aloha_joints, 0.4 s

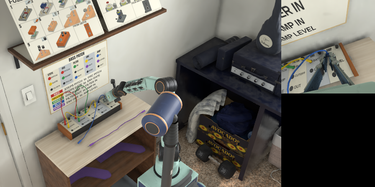R joints 45 24 43 108 -46 15 35, 659 -88 77, 67 -3 -74, -7 -100 -2, 9. Torso joints 223. Base. Camera -744 1004 1532, 55 -56 -62, -70 -71 1
[0.780, 0.421, 0.742, 1.890, -0.809, 0.255, 0.604, 0.07, 0.223, 0.000, 0.000, 0.000]

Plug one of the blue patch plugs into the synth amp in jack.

[0.778, 0.409, 0.732, 1.903, -0.811, 0.229, 0.612, 0.17, 0.223, 0.000, 0.000, 0.000]
